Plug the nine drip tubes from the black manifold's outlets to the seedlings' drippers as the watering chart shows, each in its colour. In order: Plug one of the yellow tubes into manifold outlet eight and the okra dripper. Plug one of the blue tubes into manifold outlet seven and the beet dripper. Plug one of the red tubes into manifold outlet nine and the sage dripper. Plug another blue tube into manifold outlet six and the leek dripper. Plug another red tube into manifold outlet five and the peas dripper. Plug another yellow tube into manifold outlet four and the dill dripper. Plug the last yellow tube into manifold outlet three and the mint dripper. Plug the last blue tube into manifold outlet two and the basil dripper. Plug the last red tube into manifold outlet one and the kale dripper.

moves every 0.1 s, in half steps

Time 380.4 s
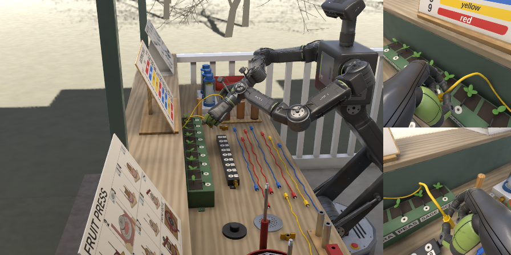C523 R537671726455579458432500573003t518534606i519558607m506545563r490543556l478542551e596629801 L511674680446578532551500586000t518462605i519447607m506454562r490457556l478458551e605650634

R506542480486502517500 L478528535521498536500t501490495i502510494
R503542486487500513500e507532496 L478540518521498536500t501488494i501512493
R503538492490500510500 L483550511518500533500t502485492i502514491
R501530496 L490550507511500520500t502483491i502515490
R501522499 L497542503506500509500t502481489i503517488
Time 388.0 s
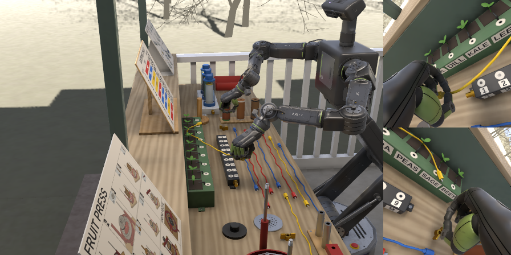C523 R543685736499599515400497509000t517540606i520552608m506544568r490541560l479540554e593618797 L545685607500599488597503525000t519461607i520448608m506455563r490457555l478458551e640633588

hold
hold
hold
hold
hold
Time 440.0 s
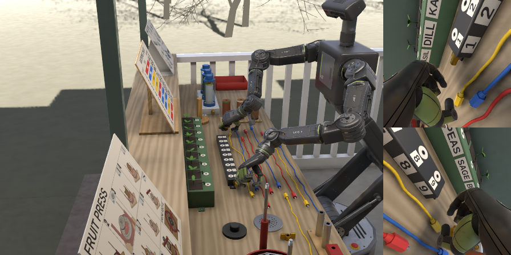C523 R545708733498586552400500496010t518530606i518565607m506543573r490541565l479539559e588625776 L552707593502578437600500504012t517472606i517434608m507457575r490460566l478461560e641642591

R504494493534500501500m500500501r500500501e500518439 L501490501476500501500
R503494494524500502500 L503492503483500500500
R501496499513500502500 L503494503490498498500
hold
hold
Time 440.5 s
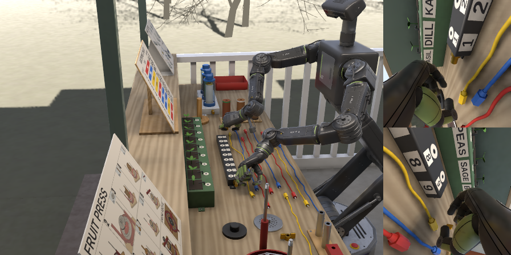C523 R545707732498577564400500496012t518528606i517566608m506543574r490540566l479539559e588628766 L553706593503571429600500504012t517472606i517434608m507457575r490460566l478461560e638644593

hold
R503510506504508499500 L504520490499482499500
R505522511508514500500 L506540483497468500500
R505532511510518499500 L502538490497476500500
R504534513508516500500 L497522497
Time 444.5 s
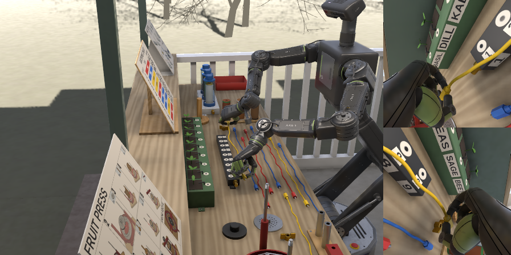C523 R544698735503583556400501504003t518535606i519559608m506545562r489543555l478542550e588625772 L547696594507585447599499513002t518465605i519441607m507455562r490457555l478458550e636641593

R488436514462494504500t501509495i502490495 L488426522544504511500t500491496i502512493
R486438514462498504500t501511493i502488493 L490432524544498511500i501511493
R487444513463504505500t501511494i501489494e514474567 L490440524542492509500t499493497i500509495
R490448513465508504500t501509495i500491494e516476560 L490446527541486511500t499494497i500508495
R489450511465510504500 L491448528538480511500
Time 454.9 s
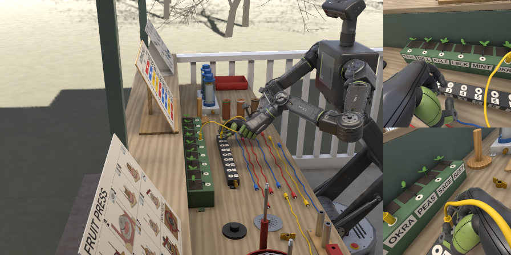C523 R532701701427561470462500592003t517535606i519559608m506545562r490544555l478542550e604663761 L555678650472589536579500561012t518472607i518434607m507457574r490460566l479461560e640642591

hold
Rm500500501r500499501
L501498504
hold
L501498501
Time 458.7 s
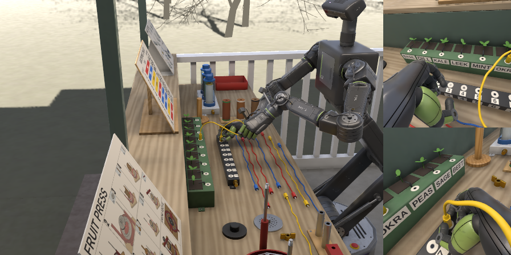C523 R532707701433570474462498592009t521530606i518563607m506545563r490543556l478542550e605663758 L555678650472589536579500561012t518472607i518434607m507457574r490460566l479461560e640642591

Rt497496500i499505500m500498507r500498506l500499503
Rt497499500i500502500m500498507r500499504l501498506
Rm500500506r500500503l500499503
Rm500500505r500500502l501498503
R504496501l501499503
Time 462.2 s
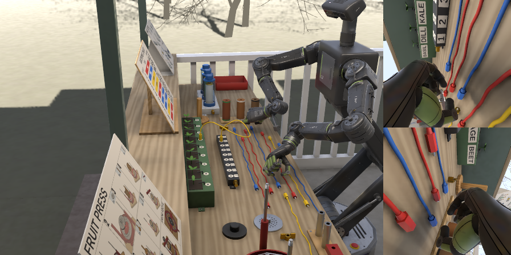C523 R577706751497567574400500496012t518528606i518566607m506543574r490540566l479539559e592637784 L584705610503567426600500504012t518472607i518434607m507457574r490460566l479461560e646642589

R503502503 L500498500
R504520513 L500510494
R507538521500498500500 L500522492
R510536519 L500530492499498501500
R510524507 L502532490
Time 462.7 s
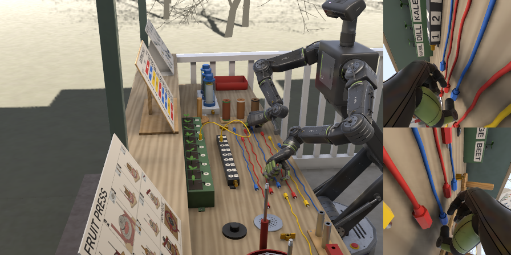C523 R578712754496567574400500495012t518528606i518566607m506543574r490540566l479539559e593641785 L583710608504567426600500505012t518472607i518434607m507457574r490460566l479461560e646644589

R514514503 L502528493
R518508502 L500522497
R517512500 L501514501
R513516502 L503510503i499500501
R507514502t501499501
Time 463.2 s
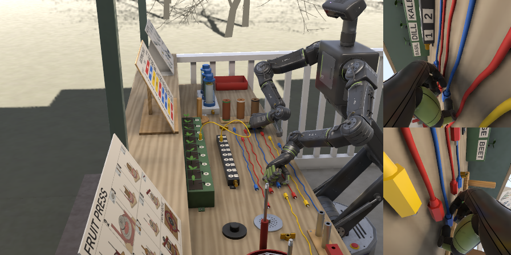C523 R581715755496567574400499495010t516530605i517567607m506543574r490540566l479539559e594644785 L583715607503567426600501506012t516472606i517434607m507457574r490460566l479461560e646646590

R507514502t501503501i500496501 Lt502495501i500504501
hold
L503508500500500497500i501505500
Rt502502501 Lt502497500i501505500
Ri501495500 Li501505500
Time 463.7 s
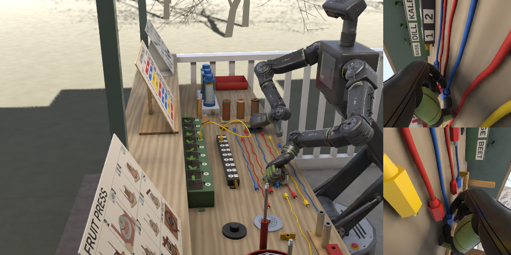C523 R581715754495567574400498496009t516532606i517567608m506543574r490540566l479539559e594644785 L583715607503567426600501505007t516468607i518436608m507457574r490460566l479461560e646646590

R506514503 Li501505500
Rt502501499i501496498 Lt501503500
Rt503510495i502488494m500500498r500501498l500501498 Li501505500
Rt504517491i504481490m500500497r500500497l501500497 Li501505500
Rt504518491i504480490m500500497l501501497 Lt502497499i501504498
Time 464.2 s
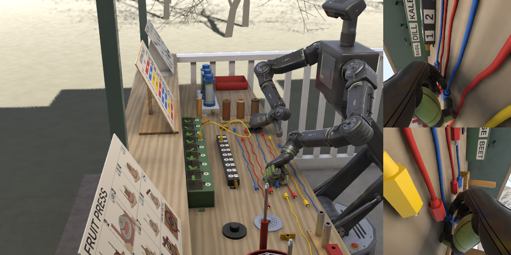C523 R581716755496567574400498496001t517537603i519562604m506543572r490540563l479539557e594644785 L582714607503567426600502505008t517470606i518438608m507457574r490460566l479461560e646646590

Ri503483493m500500497r500500497l501501497 Lt502487495i502511494m500500498r500500497l500500498
Rm500500497r500500497 Lt503480490i504518489m500500497
Rt503514493m500500497l500500498 Lt503480489i504519489m500500497r500500497l501500497
Rt503514492i503482492m500500497r500500497l500500498 Lm500500497r500500497l501499497
R506510503t503515492m500500497l500500498 Lt503482490m500500497r500500497
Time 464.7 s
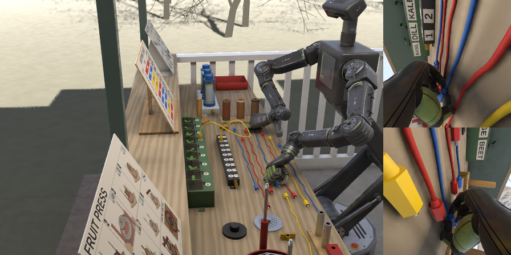C523 R581716755496567574400498496000t517539603i519563605m506543567r490540559l479540553e594644785 L583715607503567426600501506000t517464604i518440606m507457570r490460562l479460556e646646590

Li504519489m500500497r500500497l501500498
R506508500i502481491m500500497r500501498l500501498 L504504501m500500497r500500497l500500498
R507494499 L504490501
R507478496e492480497 L504472504t503482489i504520488m500500497r500499497l500500498
R503460497m500501499r499501499l500501499e485462490 L503456506
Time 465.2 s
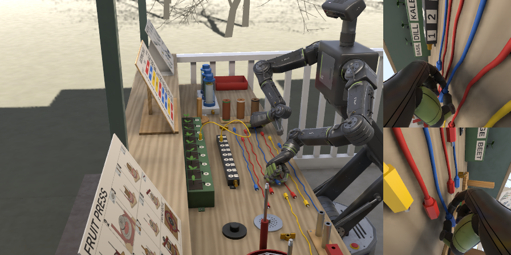C523 R582712754496567574400500495000t518538604i520561606m506543564r490541557l478541551e594642785 L583711608504567426600500505000t518463605i519440608m507457566r490460558l479460553e647645589

R503458497t502512493i501485492m500501499r499501499e483456488 L503456506t502485491i504517490m500500497l500499498
R503474500t501508496i500489495m500501498r500501498l500501499e489470491 L501472504t501489494i502514493m500500497r500499498l500499498
R503490503t501505498i499492497m500501498r500501498 Lt501493496i502510495m500499498
Rm500501499r500501499 Lr499499499l500499499
Lm500498499r499498499
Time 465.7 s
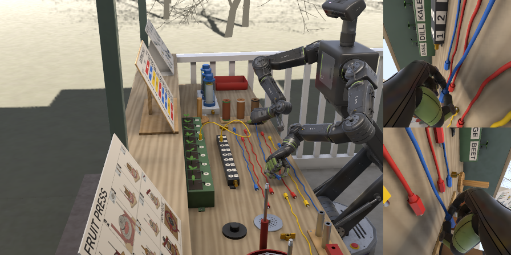C523 R582708754496567574400500495002t518537605i518561607m506545562r490543555l478542550e591636783 L583707608504567426600500505001t518464605i519441608m507456563r490458556l478459551e647642588

Rt501509496i501491496
hold
R501500501
hold
hold
hold
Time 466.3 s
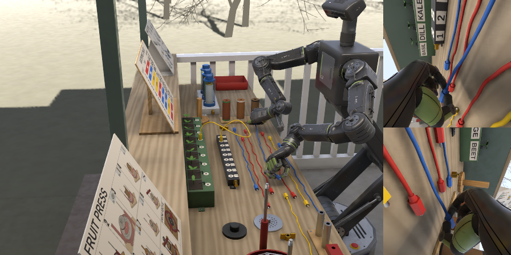C523 R582708754496567574400500495002t518537605i518561607m506545562r490543555l478542550e591636783 L583707608504567426600500505002t518464605i519441608m507455562r490457555l478458551e647643588

R497486503489500500500 L499486501513500502500
R491472503475500500500 L490472501527502502500
R476462507465500498500 L474460505538502502500t501490495i502511494m500500501
R457458508459502498500 L456456509544502502500t501491496i502510495
R426460510462502498500t500510494i502490495m500500501l500500501 L432458516540500503500t501490495
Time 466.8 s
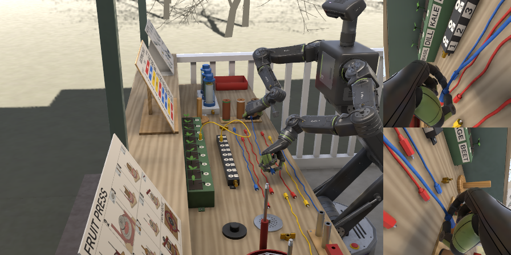C523 R574700754498585553400500496001t518537605i518561607m506545562r490543555l478542550e594628797 L575699610502586449600500505002t518464605i520441608m507455563r490457555l478458551e651635585

R402466514467502501500t500509495i502491496e522456560 L415464524534496503500t501488494i501513493
R402466517469508502500t501510494i502490495e522466551 L417466533532488505500t501491496i500510495
R416464517467514504500t501512493i502488494e522476543 L429460536534482506500t501489494i501512493e453500518
R435460516465516504500t501514492i502486493 L443454539537478509500t501490495i502511494
R447456515463518505500t502516490i503484491 L450450540538474511500t501491496i502509495
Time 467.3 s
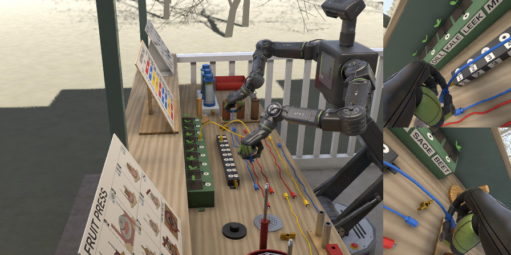C523 R551691756501597525400499507001t517537605i518560607m506545563r490543555l478542551e600620811 L555690620502598480598502520002t518464605i518441608m507455563r490457555l478458551e640635588

R454458516465522507500t502516491i503485492 L457452545538472511500
R453458515465526507500t501511494i502489495m500500499r500501499l500500499 L460454550537468512500
R452460511466528508500t500509495i500492496 L462458556532464513500
R450462509469528511500r500501500 L465462565528464515500
R446464508472532511500i502491496l501500500e497494497 L469466572524462516500
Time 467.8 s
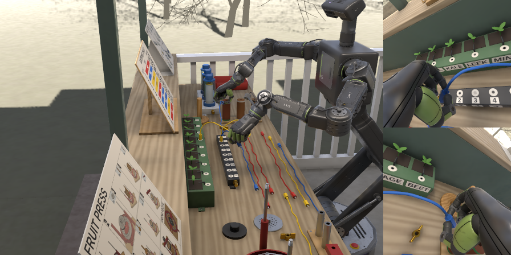C523 R538682758496600497405498530001t517537605i518561607m506545562r490543555l477542550e604619817 L544680635493599508588502548002t518464606i518441608m507455563r490457555l478458551e630638595

R443466505473534512500 L475468577522458517500
R441468499476534512500 L477470580522456517500t501490495i502511494
R442472498477536514500 L480476583521458516500t501488494i502513493e442520564
R442474495479538515500 L486484589520460517500t502486492i503514491e445522570
R444478493477538517500 L494494598518462519500t502483490i503516490e451530578
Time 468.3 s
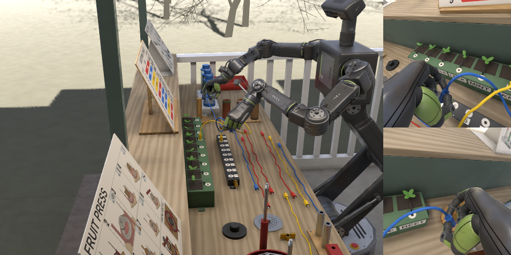C523 R519674757478595476423498564001t516537605i519561607m506545562r490544555l478542550e600619812 L537673661468592521559501581001t518464605i518441608m507455563r490457555l478458551e616644611

R449488491476536518500 L505514609518466522500t503482489i504518488e460544586
R461500488477534522500 L512530613517470526500i504517489e473550587
R479516481476528526500t502510495i501490495m500500501l500500501 L513540596515476530500i503518488
R493524479474520534500t502509495i501491495 L506544572515480533500t501486493i503516491m500500499
R506528480474512536500t502510495i501490495 L498550544516484537500t500490496i502512494r500499499l500499499
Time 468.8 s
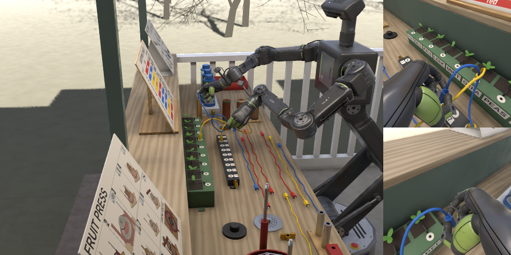C523 R511677752449578464442500582001t516537605i519561607m506545563r490544556l478542551e598627807 L537682686440576524537501593001t519464605i518441608m507455562r490457555l478458551e610657632

R512530483473506538500 L490552527515488538500t500491496i502510494
R513542485474502536500t502509496i501491496 L484556515514490534500t500490495i502512494e521536519
R512552486478500532500t502511494i501489494r500499500e527574502 L481560510512492527500t501487493i503514492m500500501r500500501l501501501e524536524
R509550492487500521500t502513492i502487493e526570495 L482556504507496516500t501485492i503516491e526538524
R504540496t503515491i503485492e519552490 L486544500501498507500t502483491i504517489
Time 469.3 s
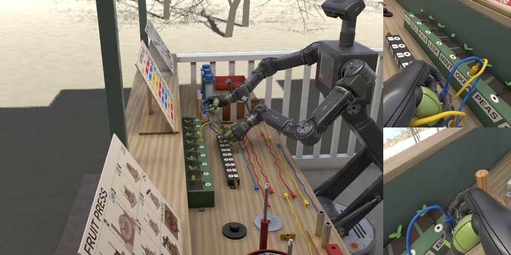C523 R512687749431555453443500583001t516537605i518561607m506545563r490543556l478542551e605644809 L532696689422558525531500595000t518463605i518442608m507455562r490457556l478458551e617669638

R503520500i503486492e510528493 L494522497t502482489i504519487
Rt502510495i502490495m500500499r500501499l500500499 Lt502487493i503515490m500500499
Rt501509496i502491496 Lt501491496i502511494r500500499l500499499
Lt501492497i502509495
Rt501509495l501500500
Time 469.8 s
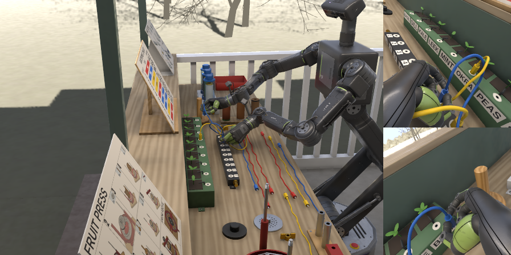C523 R513690749431555453444500583001t517537605i519561608m506545562r490544555l477542550e606648808 L531699689421557525530500595000t517463606i518442608m507455562r490457555l478457550e618670639

Li502511494
R501496496 L500498497
hold
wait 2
L501498499
hold
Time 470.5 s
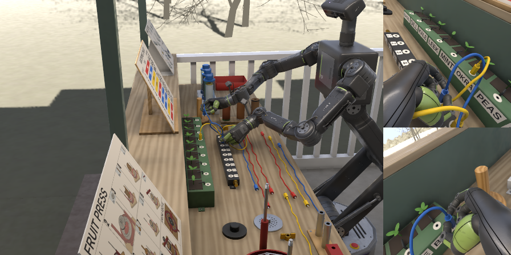C523 R513690749431555453444500583001t516537605i519561608m506545562r490544555l478542550e606648808 L530699689421557525530500595001t517464606i518442609m507455562r490457555l478457550e618670639

hold
hold
hold
hold
hold
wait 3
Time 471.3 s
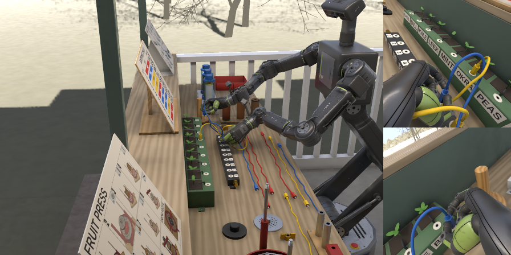C523 R513690749431555453444500583001t516537605i519561608m506545562r490544555l478542550e606648808 L530699689421557525530500595001t517464606i518442609m507455562r490457555l478457550e618670639

hold
R486496488e495510483 L501502501
R471496478e491520467 L501506501
R465498475e491524459 L500508500
R468498478e491520459 L501508499
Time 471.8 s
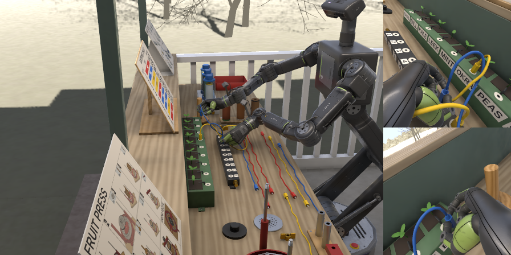C523 R508690746431555453443500582001t516537605i519561608m506545562r490544555l478542550e605651802 L530700689421557525530500595001t517464606i518442609m507455562r490457555l478457550e618670640

R475500483t502510495i501490495m500500501r499499501e491512467 L503510503490500501500
R483502488t502509495i501491495 L503510506480500500500
R492500494 L503506506484500501500t502488494i503512493m500500501r500500501l500501501
R496500499 L503504503494500500500t502486492i503514491
R500504497 Lt502484491i503516490
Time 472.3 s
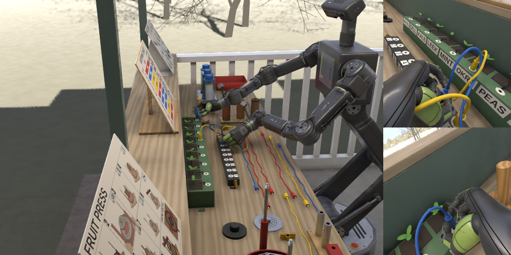C523 R503691743431555453444500583001t517537605i518560607m506545563r489543556l478542550e603653797 L530702690421558519530510595001t518464606i520442609m507455562r490457555l478458550e617670643

R501508499 Lt502482490i501518488
R503510500 Lt503481489i503520487l501500500
R503508500 Lt504479487i505521485
R503508497t501510495i502490495 Lt503479487
Rt501512494i502488494
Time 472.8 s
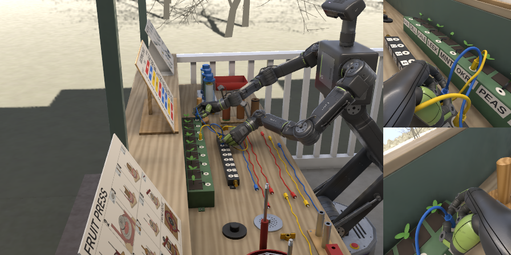C523 R502693743431555453444500583001t517537605i519561607m506545563r489543556l478542550e603654796 L530702690421559519530510595000t517464605i518442608m507455563r490457556l478458551e617670643

Rt501514492i502486493 L501502499
Rt502516490i502484491
Rt502519488i503482488
R506506500504500496500t503519488i504481488 L501504499499500499500
R507506502510500493500t503519488 L503506500497500497500
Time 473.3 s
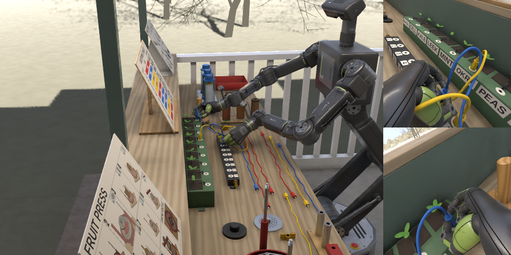C523 R503693742431556454444499583000t517537605i519561607m506545563r489543556l478542550e603654796 L530702690421559519530510595000t517464605i518442608m507455563r490457556l478458551e617670643

R506506500510500490500 L503512500496500496500
R506508500510500490500 L504516499496500499500
R507512502 L504520499
R508518500504500499500 L504522499
R508522500 L504526499499500499500
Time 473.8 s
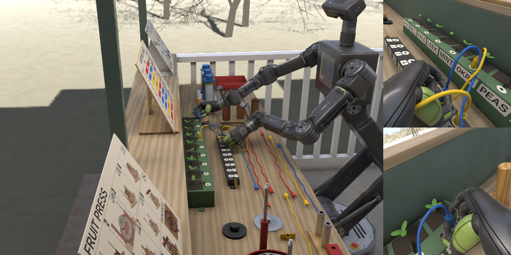C523 R503694743434562458443495582001t518537605i518561607m506545563r489543556l478542550e602653795 L530703690421559518530512595000t518463605i518442607m507455563r490457556l478458551e617671644

R507526499 L504528499
R507528499501500499500 L504522499
R507530499
R507528499t499518489i504480487
hold
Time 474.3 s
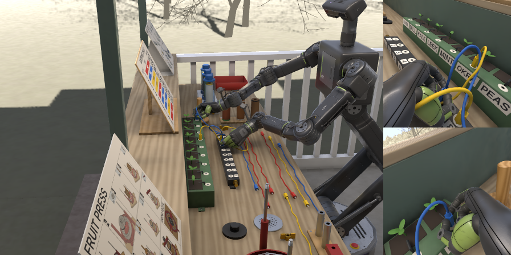C523 R503695743433561458443494582000t521539604i518561607m506545563r489543556l478542550e602654794 L530704690421559517530513594000t519463604i519442607m507455563r490457556l478458551e617671644

R507526499
hold
L504518499
L504510499
L501500499
L501494499
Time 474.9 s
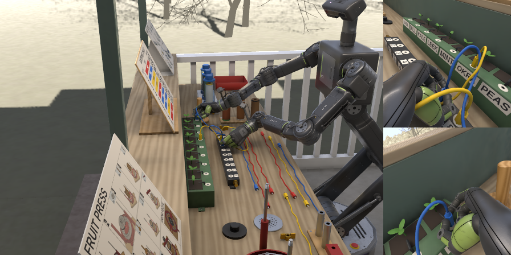C523 R503695743433561458443494582000t522539604i519561607m506545563r489543556l478542550e602654794 L530704690422560517530512594000t518463605i518442607m507455563r490457556l478458551e617671644

L501492499
Lt502481489i504520488
Lt503480488i505520487
Lt503479487i505521486
Li505521485
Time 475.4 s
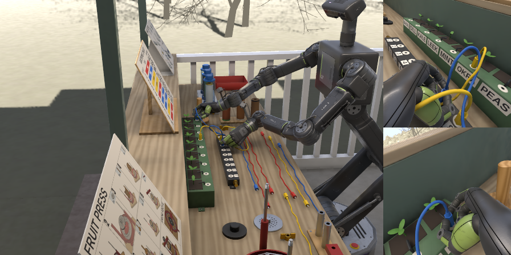C523 R502695743433561458443494582000t522539604i519561607m506545563r489543556l478542550e602654794 L530704690422560517530512595000t517464606i518442608m507455563r490457556l478458551e617671644

R509524497503500497500
R507522496520500506500e496504482
R506520494535500513500e493506473
R504518496527500510500
R504518499t499517490i504480488
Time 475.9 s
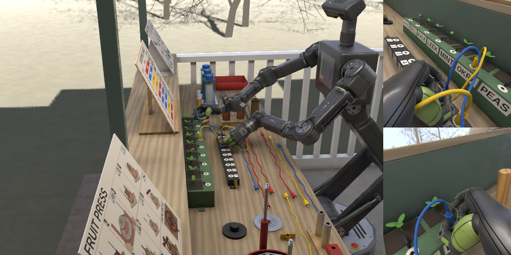C523 R502696743429563469444476579000t521539603i519561607m506545563r489543556l478542550e601654791 L530704690422560517530512595000t517464606i518442608m507455563r490457556l478458551e617671644

R504522499
R504524499
R506528500
R506530500
hold
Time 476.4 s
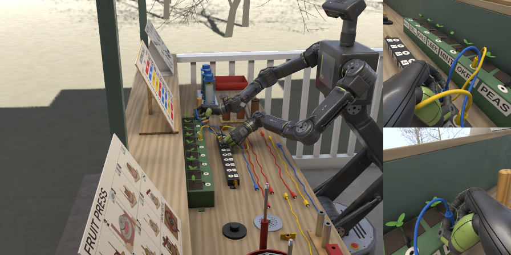C523 R502697743428562469444475579000t522539603i518561607m506545563r489543556l478542550e601654790 L530704690422560517530512595000t517464606i518442608m507455563r490457556l478458551e617671644

hold
R503514500 L503510500
R501500499t498512494i503484492 L503524500
R501498499t499504498i501494498 L506524500
Rt501499500i500501500 L507522499
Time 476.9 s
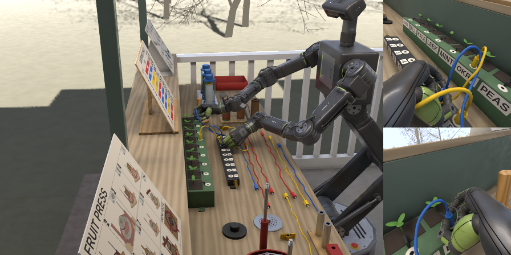C523 R502696743429563469444476579000t522539603i519561608m506545563r489543556l478542550e601654790 L530704690421559517530513595000t518463604i518442607m507455563r490457556l478458551e618671644

Rt501497500i499503500
Rt500496500i499504499
Rt500496500
hold
Rt500498500
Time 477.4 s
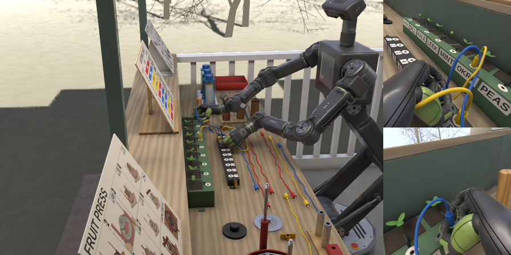C523 R502697742429564469444476579006t522534603i518565607m506545563r489543556l478542550e601654790 L530704690421559517530513594000t518463604i518442607m507455563r490457556l478458551e618671644

L506518497
L504510499
R500496500i500499500 L504500499t502480489i504521487e496494499
L503498500t501486493i503515491m500501503r500501502l500501501
Lt500499500i500502497m500502507r500501503l500501503
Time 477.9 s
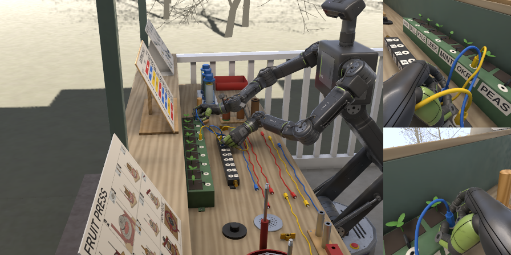C523 R502696743429564469444476579007t522533603i518565607m506545563r489543556l478542550e601654790 L530704690422560517530512595000t518464605i519442608m507455564r490457557l478459551e617670644

Rt498498502i500500501m500499505r501498503l500498504 Lt500507502i499493499m499500508r500502508l501503506
Rt497496503i500501501m500498507r501498507l501497504 Lt500509503i499492500m500501508r500502507l501502507
Rt496496503m500498507r500500505l500499504 Lt500510503i499492500m500500502
Rt497497502m500500506r500500503l500500502 Lt499507501i499497501m500500502r500501503
Rt498498501m500500504r500500502l500500502 Lt500505499m500500502l500500501
